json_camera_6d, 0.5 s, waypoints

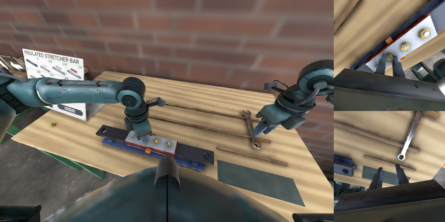R 330 73 390, 0 70 72, 97 -18 18, 34. L -88 99 431, 0 70 72, 40 66 -64, 18. Base. Head 0 46. Camera 457, 0 -70 -72
{"right": {"position": [0.330, 0.073, 0.390], "rotation": [-0.255, -0.695, 0.672, 0.967, -0.183, 0.178], "gripper": 0.034}, "left": {"position": [-0.088, 0.099, 0.431], "rotation": [0.917, -0.285, 0.278, 0.398, 0.658, -0.639], "gripper": 0.018}, "base": [0.000, 0.000, 0.000], "head": [0.002, 0.801]}

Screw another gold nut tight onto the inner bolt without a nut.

{"right": {"position": [0.330, 0.072, 0.390], "rotation": [-0.256, -0.696, 0.671, 0.967, -0.181, 0.180], "gripper": 0.034}, "left": {"position": [-0.088, 0.099, 0.431], "rotation": [0.783, 0.447, -0.433, -0.622, 0.561, -0.546], "gripper": 0.000}, "base": [0.000, 0.000, 0.000], "head": [0.003, 0.800]}
